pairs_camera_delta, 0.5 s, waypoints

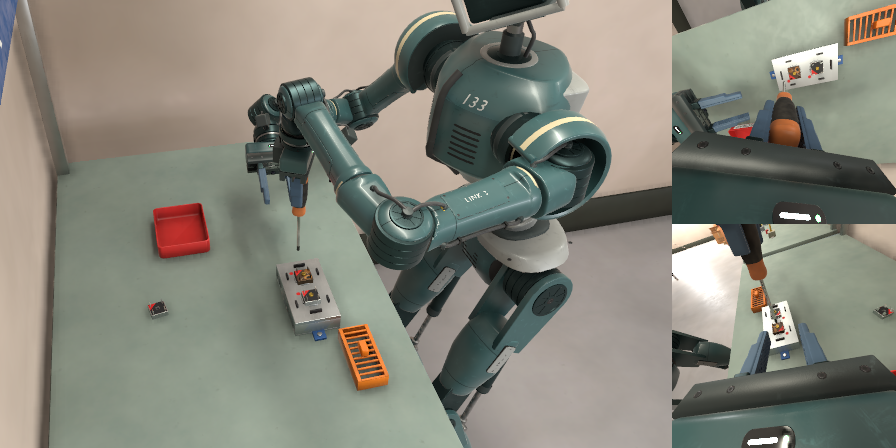R -115 -57 1396, 18 89 -42, -98 10 -19, 40. L -69 -56 1270, -5 72 69, -18 68 -71, 29. Base. Camera 1000, 4 -78 -63

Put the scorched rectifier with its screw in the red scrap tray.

R: position x=+17 y=+53 z=+58 rotation rx=+5.7 ry=-2.8 rz=-1.2 | L: position x=+11 y=+26 z=+14 rotation rx=-4.4 ry=+2.6 rz=+1.9 grip=-29 | base forward=+0 left=+0 turn_left=+0.0
